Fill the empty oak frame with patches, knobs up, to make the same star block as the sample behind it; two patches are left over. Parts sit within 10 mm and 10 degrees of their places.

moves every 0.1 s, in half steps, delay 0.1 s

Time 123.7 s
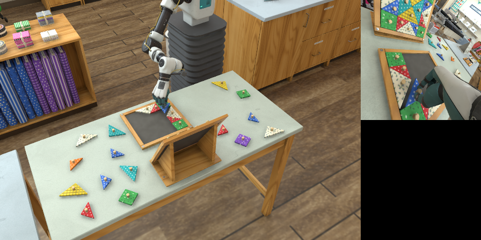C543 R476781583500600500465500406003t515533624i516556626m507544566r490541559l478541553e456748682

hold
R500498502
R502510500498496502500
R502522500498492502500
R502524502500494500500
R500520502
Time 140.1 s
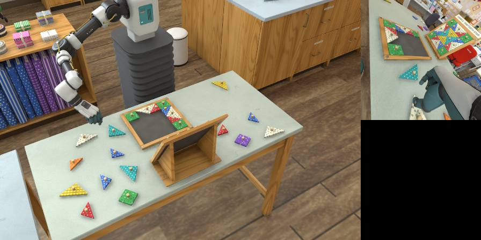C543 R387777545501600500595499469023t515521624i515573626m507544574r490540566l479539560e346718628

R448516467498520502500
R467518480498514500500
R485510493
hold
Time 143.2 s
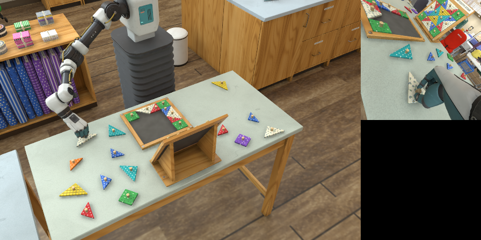C543 R375789537500600500588500453003t515532624i516556625m507544573r490540564l479539558e354727624

R512444505500510500500
R529440510500522500500m500500497r500500497
R545450515500532500500m500500497r500501498l500501498
R553466516500538500500
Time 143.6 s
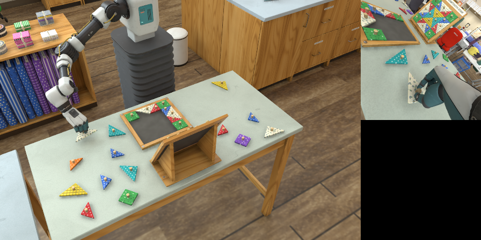C543 R377780537500600500584500446003t515533624i516557626m507544569r490540561l479540555e347720627

R557480516500540498500
R557488514500540498500
R559492514500542500500
R557492514500542500500
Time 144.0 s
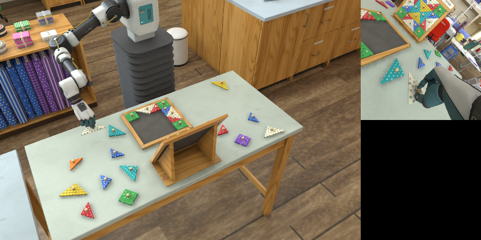C543 R388775540500600500567500425003t515533624i516557626m507544567r491541560l479541554e342714631

R557492512500542498500
R555494512500540500500
R557494512500540500500
R555494512500540500500
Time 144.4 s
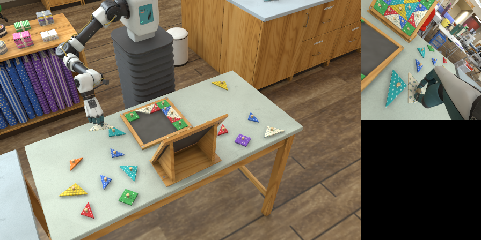C543 R399774543500600500542500409003t515533624i516557626m507544567r491541560l479541554e348729634

R555496512500542500500
R555498512500542502500
R557498512500540502500
R557500514500540502500
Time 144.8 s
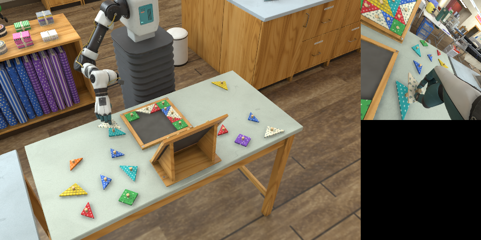C543 R410774545501600500514500401003t515533624i516557626m507544567r491541560l479541554e368749636

R555500514500540502500
R555502514500540500500
R555502512500540502500
R555502512500540502500
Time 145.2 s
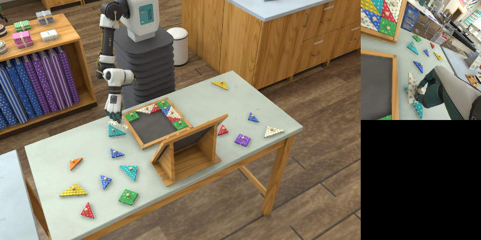C543 R422774548501600500485500401003t515533624i516557626m507544567r491541560l479541554e394760638

R555502514500540502500
R555504514500540500500
R553508514498540500500
R547512513500536502500
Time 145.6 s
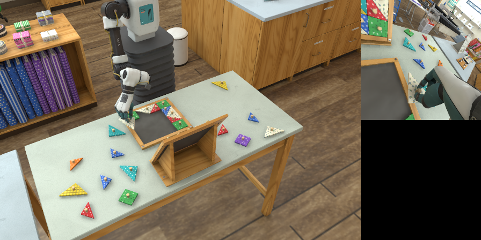C543 R433776551501600501457501410003t515533624i516557626m507544567r491541560l479541554e417761640

R539518511500528502500
R529520508500520500500
R516518505500512500500
R506508504
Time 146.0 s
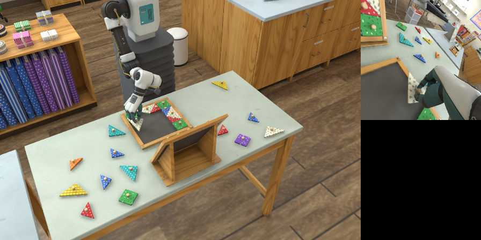C543 R442780553500600500439500421003t515533624i516557626m507544567r491541560l479541554e429760642

hold
hold
hold
R500500502498506500500
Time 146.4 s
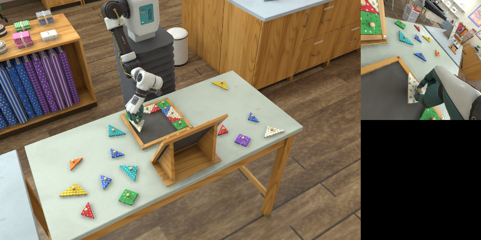C543 R442781553500600500437500422003t515533624i516557626m507544567r491541560l479541554e429759642

R500502502498510500500
R500504502500510500500
R500504502500508500500
R500508502500506500500
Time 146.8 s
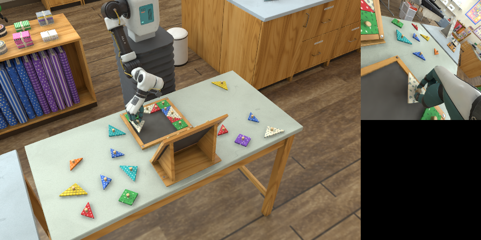C543 R442782553500600500433500426003t515533624i516557626m507544567r491541560l479541554e430759642

R500512502
R500516502
R500516502
R500512502
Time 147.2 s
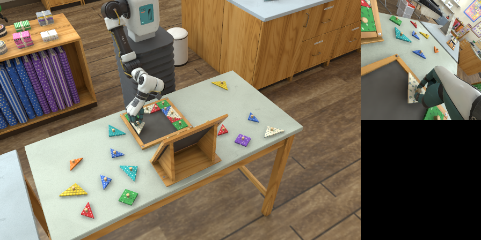C543 R442785553500600500431500428003t515533624i516557626m507544567r491541560l479541554e430759642

R498506502
R496500500
R494498498
Rt503507499m500500499r499501499
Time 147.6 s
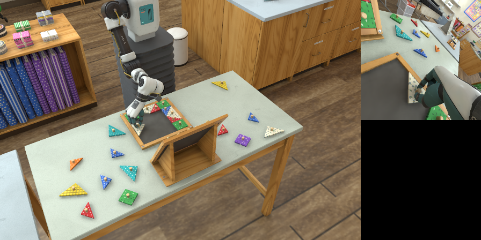C543 R442788552500600500431500427003t515533624i516557626m507544567r491541560l479541554e429760643

R498498502
hold
hold
hold
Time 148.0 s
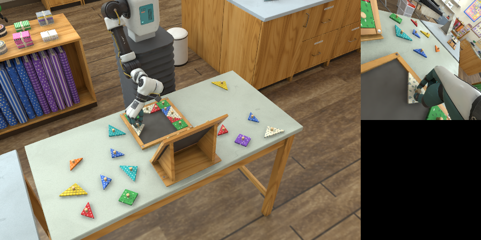C543 R441788552500600500431500427003t516532625i516555626m507544566r490542559l479541554e429760642

Rt500504499i500497499
R500494502t500501500i500501500
Rt500498500i500502500
R500492502t500496500i500504500
R500486502t500491499i499512499m500500502r500500502l500500501
R500478502t500487499i499515500m500501503r500500503l500500502
